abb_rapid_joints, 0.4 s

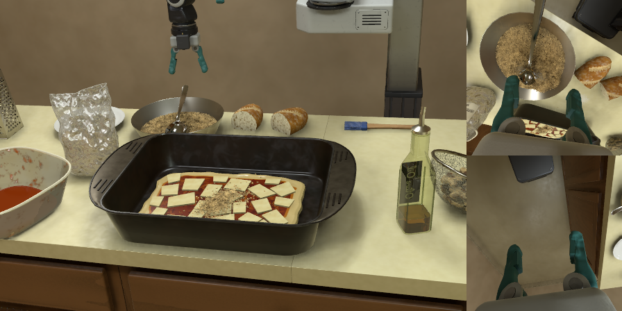R joints -36 22 -4 105 2 53 32, 400 44 268, 0 0 -100, 0 100 0, 72. L joints 75 54 57 106 116 -56 -68, 412 404 164, -2 10 -100, -98 -17 0, 72. Torso joints 849. Camera -106 1836 697, 25 -85 -47, -97 -24 -7
T_ROB_R: MoveAbsJ [-36.3,21.9,-3.8,105.0,1.8,53.2,31.6], vmax, fine, tool0;
T_ROB_R: g_MoveTo 72.0;
T_ROB_L: MoveAbsJ [75.2,54.4,56.8,105.7,116.4,-56.0,-67.6], vmax, fine, tool0;
T_ROB_L: g_MoveTo 71.6;
Set_torso [849.3];

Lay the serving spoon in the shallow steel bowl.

Stop;
